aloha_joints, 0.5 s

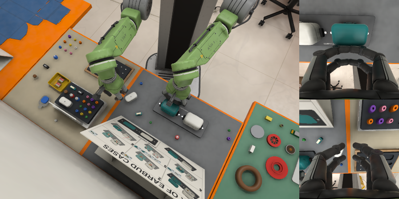R joints 13 -22 60 70 127 138 -130, 444 -280 90, 0 0 -100, -42 -91 0, 17, tips 19 -17 146, 18 17 146, -18 16 146, -18 -17 147. L joints -33 -21 79 33 35 -110 133, 424 -24 47, 1 0 -100, -43 -90 0, 0, tips 19 5 129, 18 -5 129, -18 -6 129, -18 6 129. Torso joints 784. Base. Camera 741 -102 853, -35 -4 -94, -11 99 0
[-0.574, -0.372, 1.383, 0.570, 0.616, -1.912, 2.316, 0.00, 0.019, 0.005, 0.129, 0.018, -0.005, 0.129, -0.018, -0.006, 0.129, -0.018, 0.006, 0.129, 0.223, -0.377, 1.048, 1.215, 2.222, 2.415, -2.276, 0.14, 0.019, -0.017, 0.146, 0.018, 0.017, 0.146, -0.018, 0.016, 0.146, -0.018, -0.017, 0.147, 0.784, 0.000, 0.000, 0.000]

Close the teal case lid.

[-0.573, -0.365, 1.357, 0.563, 0.605, -1.890, 2.304, 0.00, 0.018, 0.005, 0.128, 0.018, -0.002, 0.127, -0.018, -0.002, 0.127, -0.018, 0.000, 0.127, 0.221, -0.372, 1.046, 1.211, 2.222, 2.415, -2.274, 0.14, 0.019, -0.017, 0.147, 0.018, 0.017, 0.146, -0.018, 0.017, 0.146, -0.018, -0.017, 0.147, 0.783, 0.000, 0.000, 0.000]
